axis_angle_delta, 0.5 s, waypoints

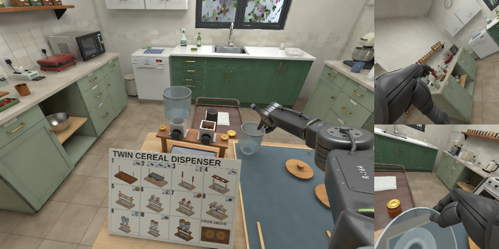R 613 -629 144, 37 8 -93, 20 -98 0, 0, tips 13 33 104, 18 42 106, 4 42 104, -11 38 102, -24 40 92. L 575 328 451, 50 9 -86, -85 -15 -51, 81, tips 13 26 94, 17 -104 94, 3 -105 96, -10 -105 93, -25 -101 75. Base. Head -23 36. Camera 135 -35 656, 74 -31 -59, -39 -92 0

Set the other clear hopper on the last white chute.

right position: 1.6 3.7 10.0; rotation: -0.99 0.05 0.14 0.3; thumb: 0.4 3.1 -1.8; index: -0.3 -2.1 -1.1; middle: 0.0 -0.7 -0.4; ring: 0.1 -0.4 -0.2; little: 0.0 0.0 0.0
left position: 0.0 0.0 0.0; rotation: -0.13 0.94 -0.32 0.6; index: 0.0 0.0 0.0; middle: 0.0 0.0 0.1; ring: 0.0 0.1 0.0; little: 0.0 0.1 0.0
base: 0.0 0.0 0.0
